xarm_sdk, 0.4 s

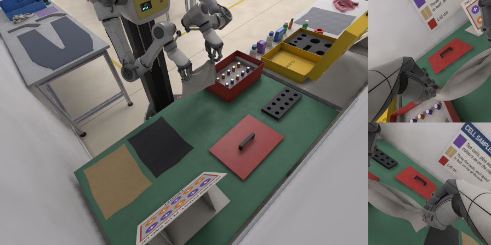R 556 -151 1105, 0 0 -100, 100 0 0, 2, tips 17 42 133, 26 59 135, 6 61 135, -11 47 60. L 557 42 1103, 0 0 -100, -100 0 0, 0, tips 18 -46 134, 28 -57 137, 7 -64 133, -12 -47 60. Base. Camera 1175 -606 1727, -52 33 -79, 65 75 -11
right.set_servo_cartesian([556.4, -150.9, 1105.2, -179.9, 0.0, 89.9])
right.set_gripper_position(18)
right.move_thumb(17.1, 41.5, 133.5)
right.move_index(25.5, 59.3, 135.5)
right.move_middle(6.2, 60.7, 134.8)
right.move_ring(-11.0, 46.6, 60.4)
left.set_servo_cartesian([556.7, 42.0, 1102.7, 179.8, 0.1, -90.0])
left.set_gripper_position(0)
left.move_thumb(17.7, -45.5, 134.1)
left.move_index(28.1, -57.0, 136.6)
left.move_middle(6.5, -63.7, 133.5)
left.move_ring(-11.6, -46.6, 60.3)
base.move(0.0, 0.0, 0.0)

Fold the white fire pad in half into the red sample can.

right.set_servo_cartesian([588.8, -84.7, 1107.0, -180.7, -0.3, 89.9])
right.set_gripper_position(0)
right.move_thumb(18.1, 52.9, 129.4)
right.move_index(24.1, 51.8, 132.7)
right.move_middle(5.9, 54.7, 131.8)
right.move_ring(-10.9, 46.3, 60.7)
left.set_servo_cartesian([589.6, 108.1, 1103.5, 180.9, 0.1, -90.1])
left.move_thumb(19.6, -59.9, 128.4)
left.move_index(23.7, -44.6, 132.8)
left.move_middle(6.5, -63.1, 133.3)
left.move_ring(-11.6, -46.6, 60.2)
base.move(-0.2, -0.1, 0.0)
